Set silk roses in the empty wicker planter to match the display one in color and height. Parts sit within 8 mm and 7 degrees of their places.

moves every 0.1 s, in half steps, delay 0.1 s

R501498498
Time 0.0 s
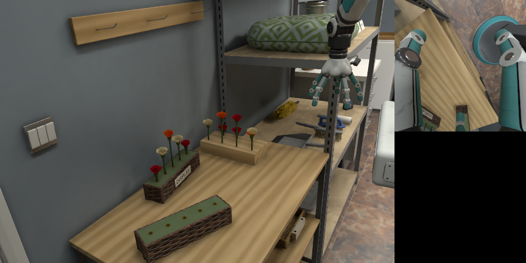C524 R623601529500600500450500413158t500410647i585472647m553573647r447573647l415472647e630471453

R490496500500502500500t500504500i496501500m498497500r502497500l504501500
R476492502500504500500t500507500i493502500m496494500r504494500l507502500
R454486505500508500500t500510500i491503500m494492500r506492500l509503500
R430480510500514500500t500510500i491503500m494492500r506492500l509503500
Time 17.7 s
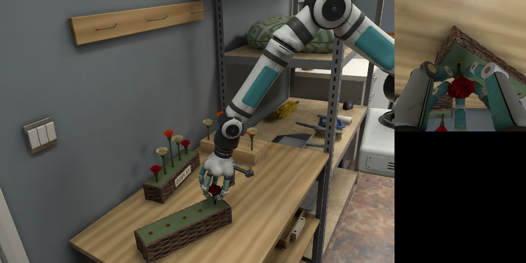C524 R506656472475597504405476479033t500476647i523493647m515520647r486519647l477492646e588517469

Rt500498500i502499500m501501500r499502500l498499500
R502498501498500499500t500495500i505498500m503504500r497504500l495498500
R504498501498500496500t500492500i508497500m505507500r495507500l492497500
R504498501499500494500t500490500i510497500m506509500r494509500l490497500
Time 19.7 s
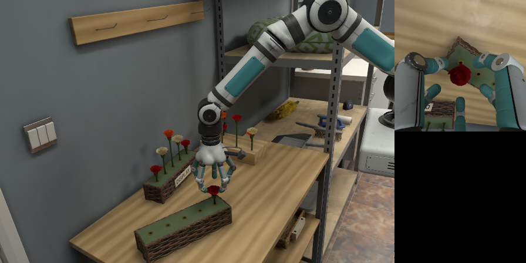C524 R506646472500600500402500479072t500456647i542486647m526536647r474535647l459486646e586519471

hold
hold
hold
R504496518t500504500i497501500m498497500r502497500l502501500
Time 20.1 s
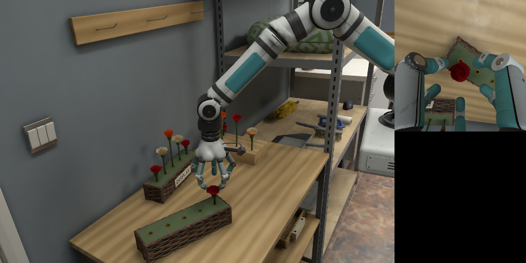C524 R506644472500600500402500479072t500456647i542486647m526536647r474535647l459486646e587518470

R503492540t500505500i495502500m497496500r503496500l504502500
R504486565499500502500
R507484585499500504500l502501500
R506482599t500505499i493502498m495494498r504494498l506502499
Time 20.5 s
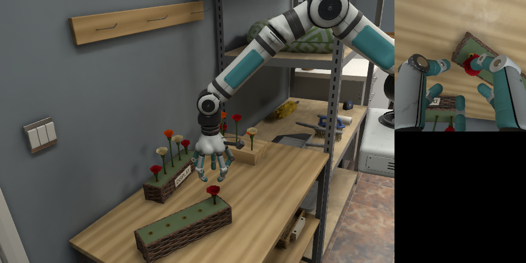C524 R507642483499600500402499479063t500461647i538488647m523532647r477532647l462488646e588517474

R507480605502500504500t500501500i499500500m500499500r500499500l501500500
R507480608501500506500t500499500r499501500
R507478608501500506500m502502501
R506480606501500506500
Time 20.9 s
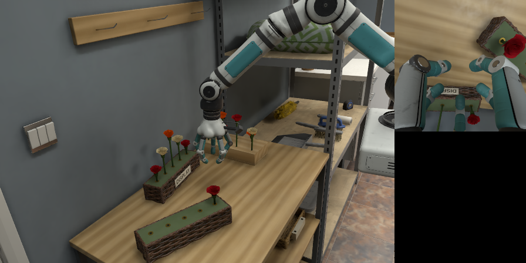C524 R507638506495600500402495479060t500462646i536488646m522530646r478530646l464488646e591516484

R507480605501500506500
R508480606501500506500
R510480607501500506500
R513480607502500507500
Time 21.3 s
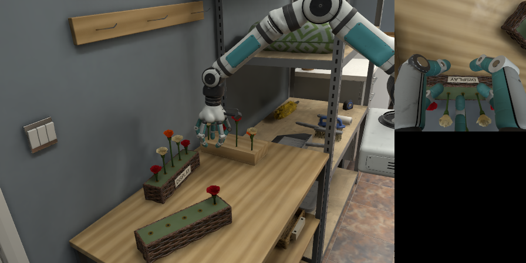C524 R508634529491600500403491479062t500461646i536488646m523531647r477531646l463488646e593517494

R518480606502500507500
R524480605501500506500
R527480605501500506500
R531480603501500506500
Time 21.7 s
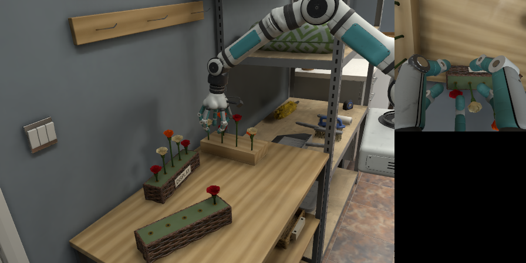C524 R512630553487599500403487479062t500461646i536488646m523531647r477531646l463488646e596519504

R535480601501500506500
R536482602502500507500
R538482600502500507500
R538480600501500506500
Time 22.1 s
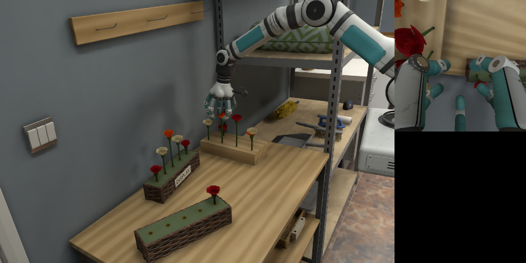C524 R519626576482598501404483479062t500461646i536488646m523531647r477531646l463488646e600521513

R538480600501500506500
R538484600501500506500
R536490599501500506500
R528506593501500506500
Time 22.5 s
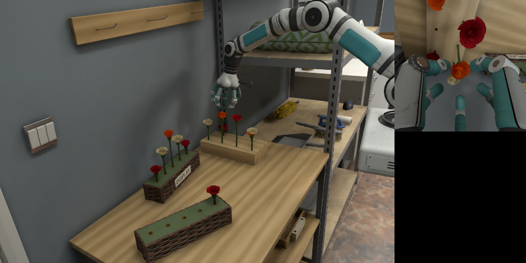C524 R527623598478598501405479478062t500461646i536488646m523531647r477531646l463488646e604527524

R518528586502500504500
R504558565502500504500
R492578544501500506500
R482588521
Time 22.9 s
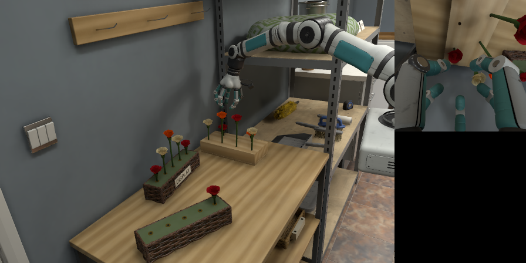C524 R529632615475597500406476478062t500461646i536488646m523531647r477531646l463488646e605542535

R480584507502500504500
R483564500
R490542497
R495520496
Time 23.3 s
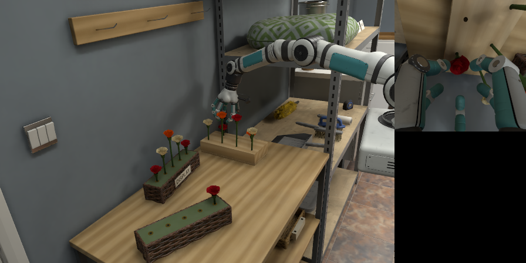C524 R525648618473596501406474478062t500461646i536488646m523531647r477531646l463488646e602558539

hold
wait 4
R501498496
hold
hold
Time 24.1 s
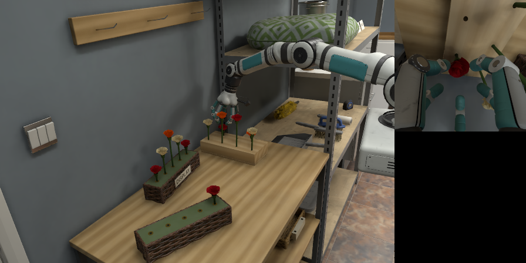C524 R525650617473596501406474478062t500461646i536488646m523531647r477531646l463488646e601560539

hold
R504506498
R504518498
R504530498
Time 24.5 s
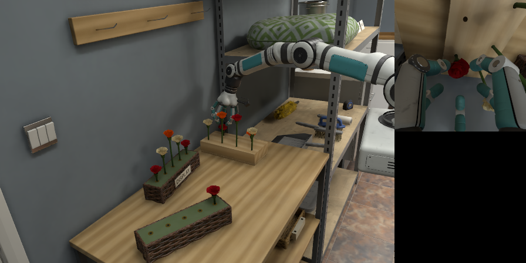C524 R525652617473596501406474478062t500461646i536488646m523531647r477531646l463488646e601560539

R503534500t500501500i499501500m498498500r501499500l500500501
R503530500t500505500i495502500m496496500r503496500l504501500
R503522500t500508500i492503500m495493500r505494500l507502500
R501508498t500510500i490503500m494491500r506492500l510503500
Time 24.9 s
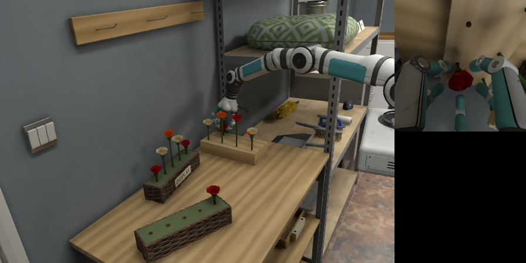C524 R525659617473596501406474478056t500464646i534489647m520528647r479529646l465488646e601565539

Rt500510500i493502500m497495500r506491500l511504500
Rt500505500i495501500m496495500r503496500l504502500
R502498497t500501499i498501499m497497498r501499499l502501499
Rt500504498i493502497m494492496r503495497l506501497
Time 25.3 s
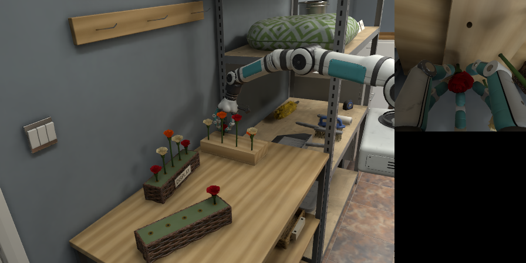C524 R525660617473596501406474478043t500471647i527491647m518524648r483524647l471491648e601566539

R501496498t500506497i492503496m494491495r504493496l509502496
R501484498m494492496
R502466497m495493497l508503497
R502442497i494502498r504495498
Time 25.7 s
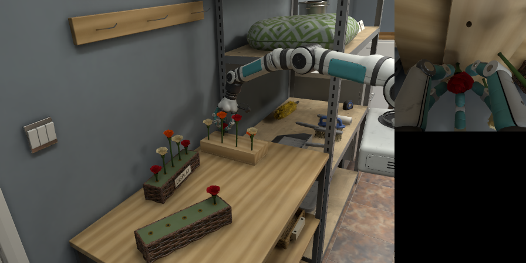C524 R525658617473596501406474478041t500472647i526492646m516522647r483523646l472491647e601565539

R504422498
R511408498
R521398498
R528394496
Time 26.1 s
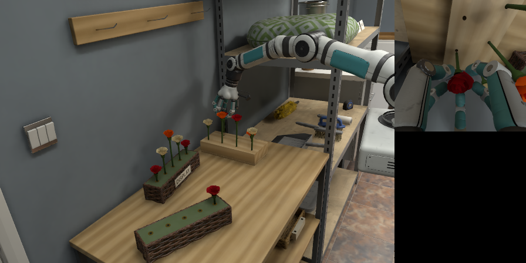C524 R527640617473596501406474478041t500472646i526491646m517523647r483524646l472491647e602554538

R529396494
R530396493
R528398486
R519408467
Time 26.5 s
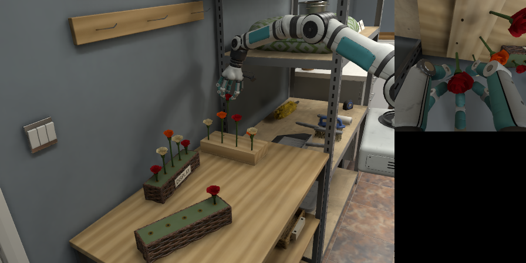C524 R533617616472596501406473478041t500472646i526491646m517523647r483524646l472491647e607538534

R508424449
R493450425
R484476408
R475496399
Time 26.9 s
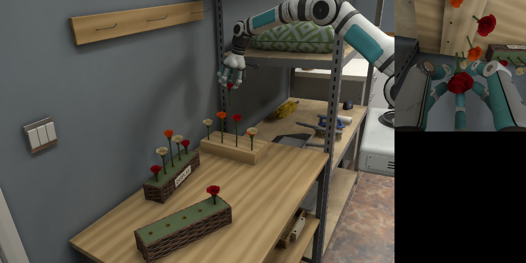C524 R533604603472596501406473478041t500472646i526491646m517523647r483524646l472491647e611523525

R471508398
R468514399
R468516399
R470516400499500502500
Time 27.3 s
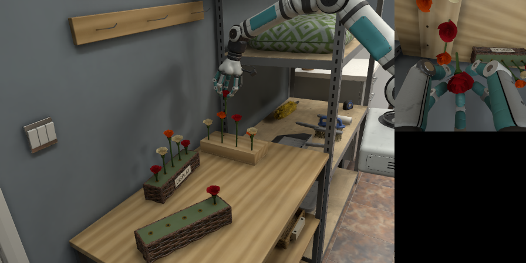C524 R526606581473596502406474478041t500472646i526491646m517523647r483524646l472491647e611512513

R470516400
R470516400
R470516400
R470514400
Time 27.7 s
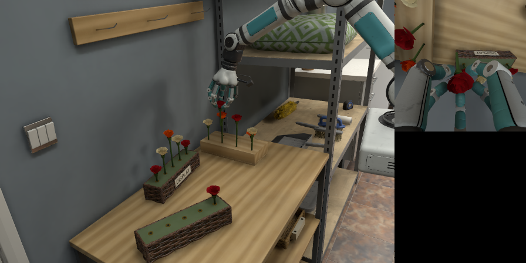C524 R519610559472596501406473478041t500472646i526491646m517523647r483524646l472491647e610507503

R470516400
R468516402
R466516402l508501497
R462514404
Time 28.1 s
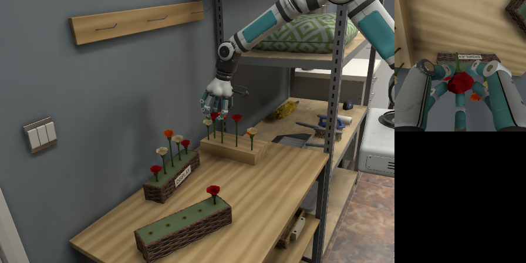C524 R511614536472596501406473478041t500472646i526491646m517523647r483524646l472491647e608505495

R461516406
R458516406
R454514408
R453514410
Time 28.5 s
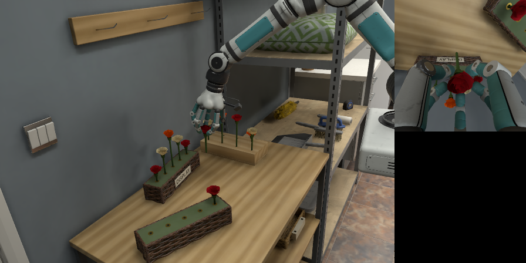C524 R501618515473596502406474478041t500472646i526491646m517523647r483524646l472491647e603506487

R451516411
R449514412
R449514412
R449516412
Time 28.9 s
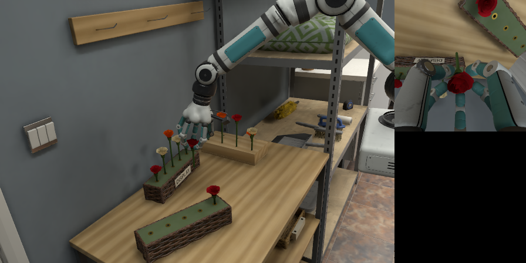C524 R489622495473596502406474478041t500472646i526491646m517523647r483524646l472491647e596511480

R449516412
R449514412
R449514412
R449514412
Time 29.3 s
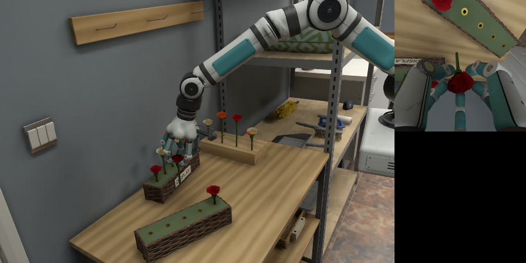C524 R475626473473596502406474478041t500472646i526491646m517523647r483524646l472491647e585521470

R449514412
R449516412
R447516413
R451518419
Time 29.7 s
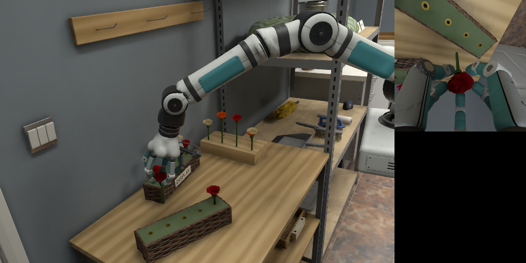C524 R464630455473596502406474478041t500472646i526491646m517523647r483524646l472490647e578531464

R457520428
R468522449
R482518471
R493508490
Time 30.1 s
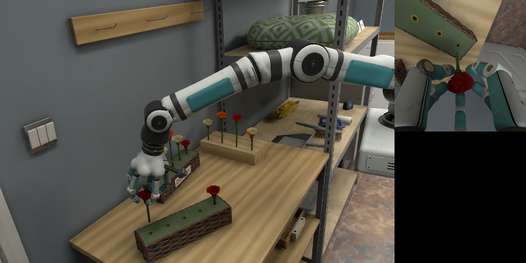C524 R455635441473596502406474478041t500472646i526491646m517523647r483524646l472491647e571547456

R500500500499500502500
hold
Rl508503497
hold
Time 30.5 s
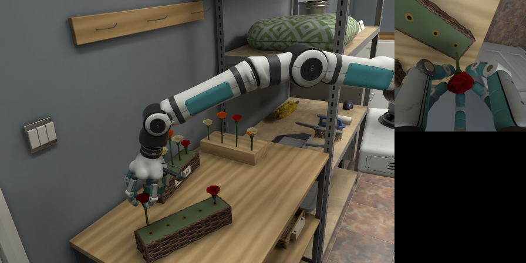C524 R454636441472596501406473478041t500472646i526491646m517523647r483524646l472491647e570551456

hold
hold
R505496504
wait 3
R507504498
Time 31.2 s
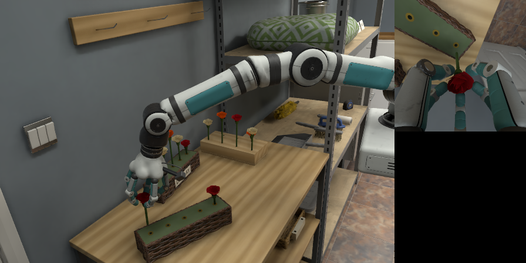C524 R454636441472596501406473478041t500472646i526491646m517523647r483524646l472491647e570550456

R510512497
R510522497
R508526499
R504528501
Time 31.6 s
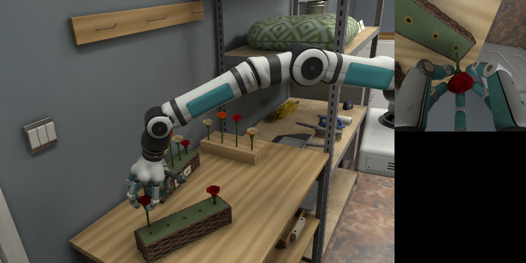C524 R455639440472596501406473478041t500472646i526491646m517523647r483524646l472491647e570550456

R504524501
R504524501
R502526501
R500532500500500497500
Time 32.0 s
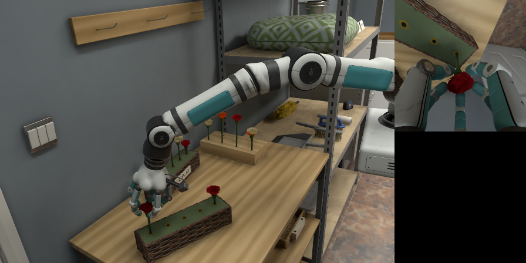C524 R456645440472596501406473478041t500472646i526491646m517523647r483524646l472491647e569553455

R499534502
R502530501
R504518501500500500500
R504506501
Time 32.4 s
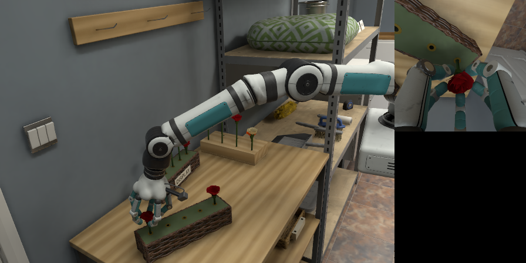C524 R455653440474597501406475478041t500472646i526491646m517523647r483524646l472491647e568560455

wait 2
Rt500504498i496502498m496495497r503495498l506501497
R504498501t500501499i498501499m499498499r501498499l502500499
Rt500499500i501500500m500501500r500501500l499500500
R502494501r500501500
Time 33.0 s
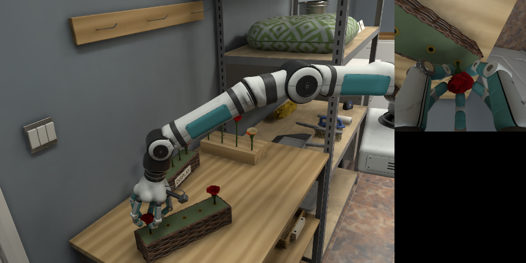C524 R455654440474597501406475478042t500471646i527491646m517523647r483524646l472490646e568561455

R502478501t500499500i501500500m501501500r500501500l499500500
R506464502t500499500r499501500
R510452507t500497500i503499500m502502500r498503500l497499500
R514448521501498498500t500494500i507498500m504506500r496505500l494498500
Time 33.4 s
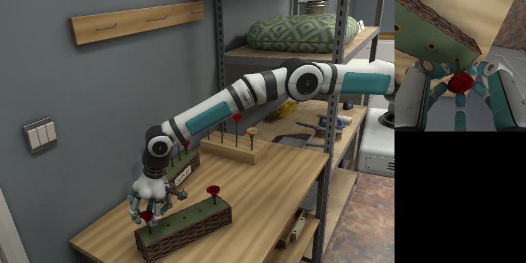C524 R455651440474597501406475478045t500470646i528491647m518524647r482525646l470490647e568558455

R523454547502494497500t500493500i508497500m505507500r495506500l493498500
R531466573502490497500r497504500
R536472589502488497500t500497500l498499500
R536474596504486495500
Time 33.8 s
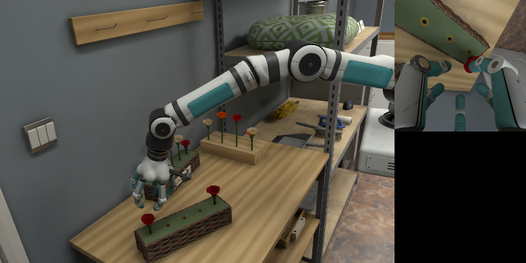C524 R459641450475597501406477474060t500463647i535489647m522530647r478531646l464488647e571546460

R536478599504486495500
R536480599504486495500
R536480599504484495500
R536480599506482495500
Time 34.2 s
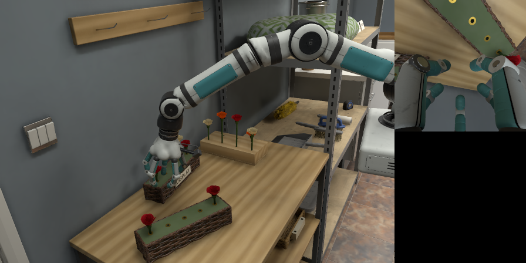C524 R467637472478598501409480463062t500461647i536488647m523532647r477531646l463488647e575536470

R536480599506482495500
R534480598506482495500
R536480599506482495500
R536480599506482495500
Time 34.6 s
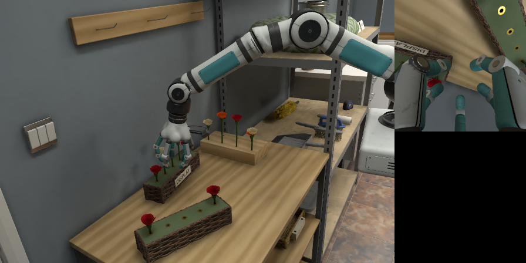C524 R474633493482598502415485450062t500461647i537488647m523532647r477531646l463488647e579530480

R536480599508482496500
R536480599508480496500
R536478599507480498500
R536480599507480498500
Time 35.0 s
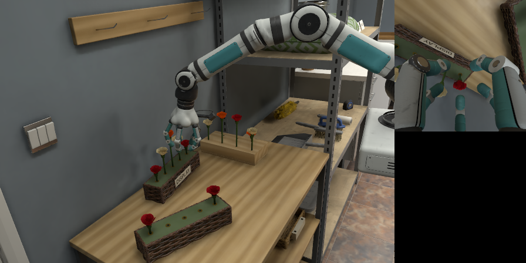C524 R482629516484599505423491437062t500461647i537488647m523532647r477531646l463488647e583527488

R534480598508480496500
R534480598508480496500
R536480599510482497500
R536480599508482499500
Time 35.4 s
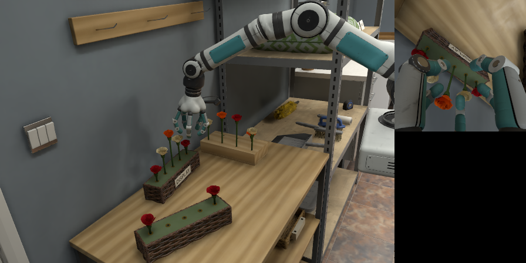C524 R489625537486599507434496425062t500461647i537488647m523532647r477531646l463488647e586526497

R536480599508480499500
R536480599508480499500
R536480599508482499500
R537480597507482498500
